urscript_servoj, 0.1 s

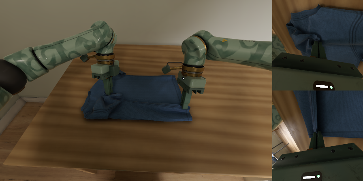R joints 111 36 -101 97 -104 116 -72, 468 -168 829, -44 0 -90, 89 6 -44, 2. L joints 96 26 -78 82 151 -138 -1, 522 133 830, -39 -1 -92, 86 -37 -36, 2. Torso joints 172. Base. Head 3 50. Camera 223 4 1199, 64 3 -77, 5 -100 0
servoj([1.9289, 0.6234, -1.7578, 1.6843, -1.8140, 2.0235, -1.2633]) # right
rq_move(250) # right
servoj([1.6789, 0.4545, -1.3655, 1.4379, 2.6424, -2.4052, -0.0099]) # left
rq_move(250) # left
set_torso([0.172])
set_base([0.000, 0.000, 0.0000])
set_head([0.0510, 0.8718])

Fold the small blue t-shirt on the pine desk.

servoj([1.9288, 0.6231, -1.7583, 1.6830, -1.8137, 2.0242, -1.2647]) # right
rq_move(254) # right
servoj([1.6818, 0.4456, -1.3661, 1.4147, 2.6444, -2.4121, -0.0190]) # left
rq_move(254) # left
set_base([0.000, 0.000, -0.0001])
set_head([0.0480, 0.8698])
